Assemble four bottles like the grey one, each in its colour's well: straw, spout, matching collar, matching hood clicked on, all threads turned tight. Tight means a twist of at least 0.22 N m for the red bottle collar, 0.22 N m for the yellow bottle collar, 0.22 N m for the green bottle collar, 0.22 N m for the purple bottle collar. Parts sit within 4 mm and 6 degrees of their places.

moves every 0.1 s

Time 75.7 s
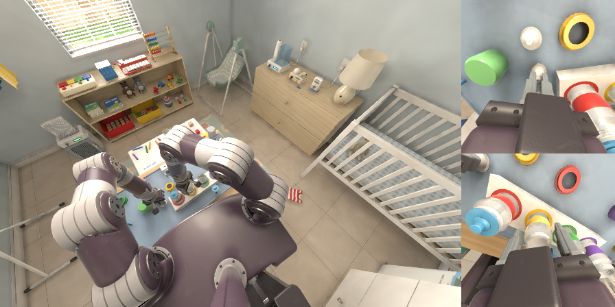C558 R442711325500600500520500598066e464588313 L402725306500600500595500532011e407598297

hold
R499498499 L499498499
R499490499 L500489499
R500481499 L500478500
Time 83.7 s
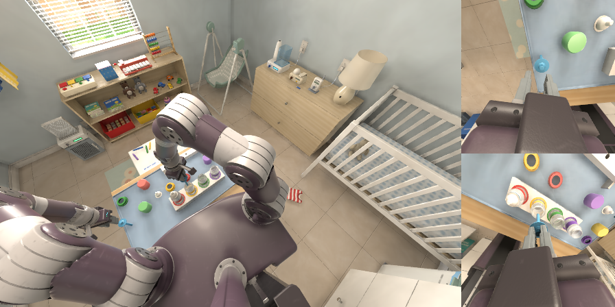C558 R442675325500600500520500598012e477559307 L363697276500600500595499532028e385574265

hold
hold
L500500501
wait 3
R500507501 L502507502
R500516501 L504515504
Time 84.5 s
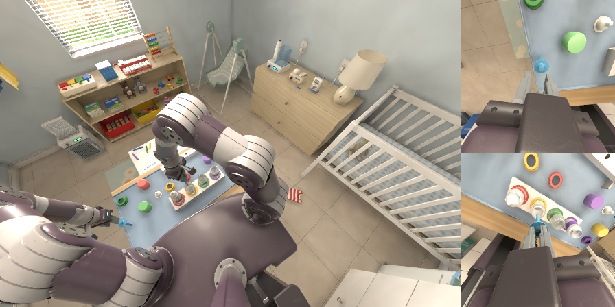C558 R442675325500600500520500598012e476559308 L363697277500600501595499532028e385575265

R499527501 L504522505
R498533501 L504525505
R499535501 L503523503
R499534501501500500500 L501517501
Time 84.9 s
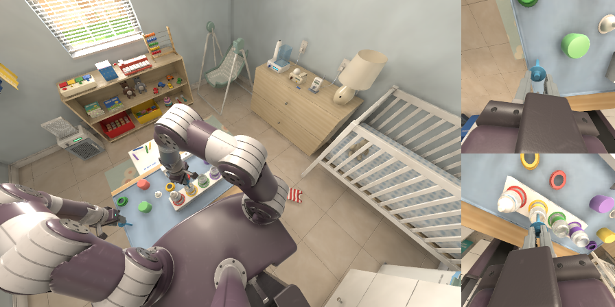C558 R442687325500600499520500598012e471569311 L365706278501600500595499532028e383584268

R499528500 L500508500
R500521500 L500502500500500500481
R500515500
R500511500
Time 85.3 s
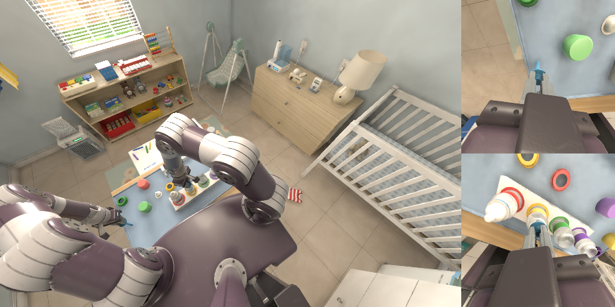C558 R442698325500600500520500598012e467577312 L365709279500600500595500532012e383585269

R500506500
hold
hold
R500500500500500500514 L500490500
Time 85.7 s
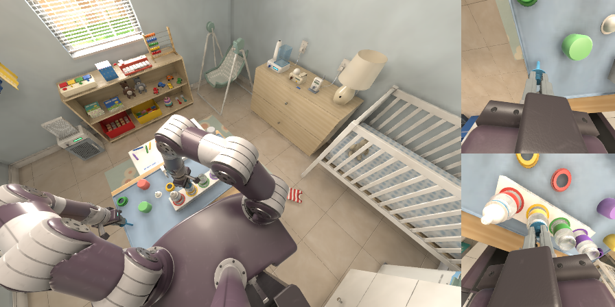C558 R442700325500600500520500598012e466578313 L365709279501600500595499532012e383585269

L501477500
L504463502
R500498500 L508454505
R501490501 L516450510
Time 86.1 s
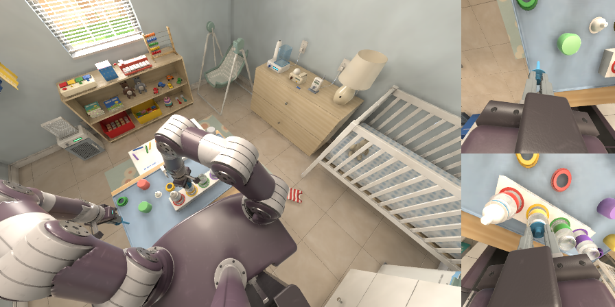C558 R442700325500600500520500598026e466578312 L367695280500600500595500532012e388573267

R503480505500501500500 L525452516
R510474516500504500503 L533458521
R518474528500506500500 L539465524
R524482538500508500500 L544473527
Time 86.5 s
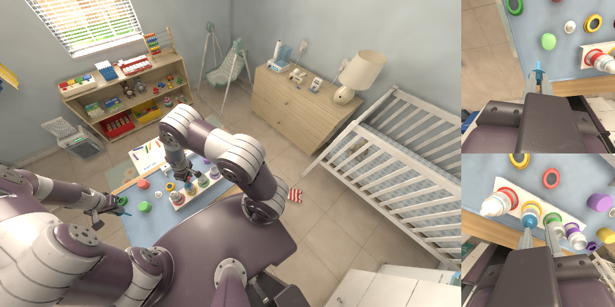C558 R446690332500600500525500597029e472570315 L379677287500600500595500532012e402557269

R529490545500508500500 L547479529
R530497547500508499500 L548484530
R530501547500509499500 L549486531
R530504548500509499500 L550488531
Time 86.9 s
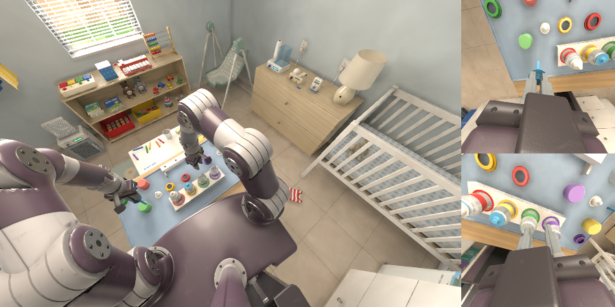C558 R457688348500600500535500594029e482569327 L396671297499600500595501532012e417551273

R530504548501509500500 L549489530
R531505547501509500500 L549489530
R530505547501509500500 L550488530
R530505547501509499500 L550488530
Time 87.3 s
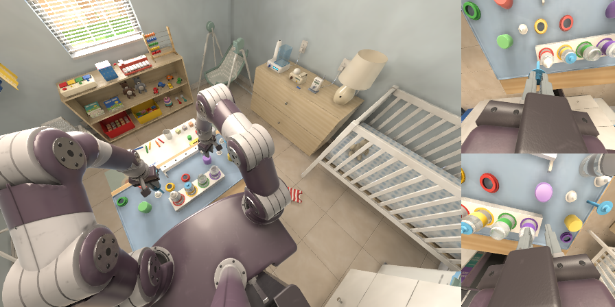C558 R472690370499600499548501588029e491573338 L419665311499600499595501532012e430548277

R530506547501509499500 L550488530
R529506547501509499500 L550490529
R530506547501508500500 L550493529
R529507546501508500500 L550498530
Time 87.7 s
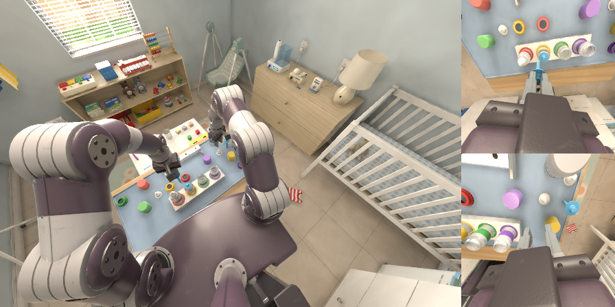C558 R484692390500600499559501581029e500581348 L440661323499600499595501532012e442549281

R527509543501508500500 L549504529
R521510533501506499500 L542516524
R514510521501504499500 L533527519
R506506510 L520530511
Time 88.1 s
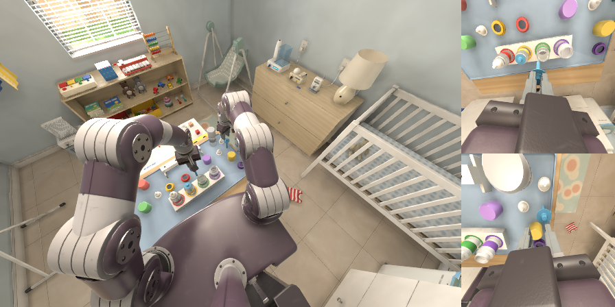C558 R493696403500600499566501575029e506591354 L455665333499600499595501532012e451556290

L508526504
L502515500
L500506498
hold
